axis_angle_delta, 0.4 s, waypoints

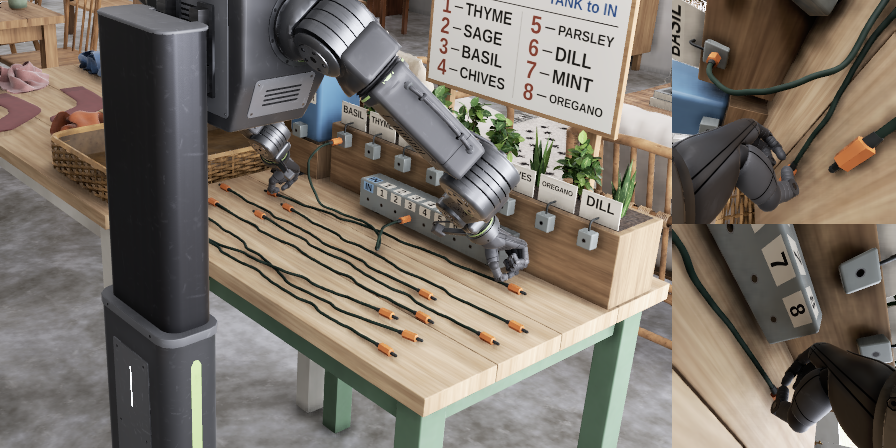R 516 -237 16, 1 -41 -91, 100 3 0, 0, tips 15 32 87, 16 47 88, 6 36 60, -8 34 53, -18 33 48. L 444 390 15, -7 40 -91, -99 -17 0, 3, tips 15 -28 90, 15 -51 91, 6 -36 62, -8 -34 55, -18 -33 50. Base. Camera -832 -1236 826, 61 68 -39, 75 -65 4

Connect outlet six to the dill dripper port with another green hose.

right position: 0.0 0.1 -1.8; rotation: -0.06 0.12 0.99 0.5; gripper: 0.5; thumb: -0.1 -0.6 0.3; index: -0.1 0.5 0.3; middle: 0.0 0.0 0.3; ring: 0.0 0.0 0.2; little: 0.0 0.0 0.2
left position: -0.1 0.1 -1.7; rotation: 0.04 0.00 1.00 1.5; gripper: 0.5; thumb: 0.0 0.1 0.1; index: 0.0 -0.2 0.0; middle: 0.0 0.0 0.0; ring: 0.0 0.0 0.1; little: 0.0 0.0 0.1
